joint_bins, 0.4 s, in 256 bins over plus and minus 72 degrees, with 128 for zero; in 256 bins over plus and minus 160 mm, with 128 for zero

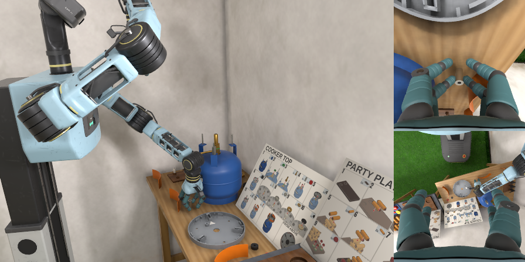R joints 118 2 -63 89 -59 115 -169, 282 48 1338, 0 0 -100, 0 100 0, 112, tips 19 -66 131, 19 66 131, -19 66 131, -19 -66 131. L joints 36 35 -73 76 45 -76 65, 418 247 728, -7 19 -98, -94 -35 0, 22, tips 19 19 131, 19 -19 131, -19 -14 129, -19 14 129. Torso joints 786. Base. Camera 371 -1014 1466, 7 95 -31, 99 -9 -5

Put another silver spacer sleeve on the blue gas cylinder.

128 128 128 128 128 128 128 255 128 128 128 128 128 128 128 128 128 128 128 128 136 136 123 148 130 120 115 52 128 128 128 128 128 128 128 128 128 128 128 128 128 128 128 128
